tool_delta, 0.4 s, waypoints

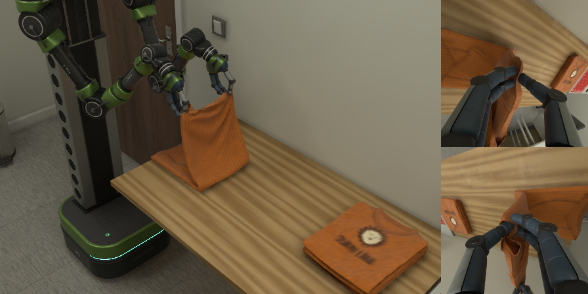R -142 1023 1668, 25 93 -28, -63 38 68, 0, tips 0 -8 144, 12 2 146, -12 3 146. L 21 1024 1819, 32 93 -20, 79 -38 -49, 0, tips 0 13 145, 12 -5 147, -12 -5 147. Base. Camera 2109, 0 58 82, 100 0 0

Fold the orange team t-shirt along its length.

R500520513501500500500t500526484i500479487m500479488 L503481513499500500499t500472484i500523487m500522488 B500500500
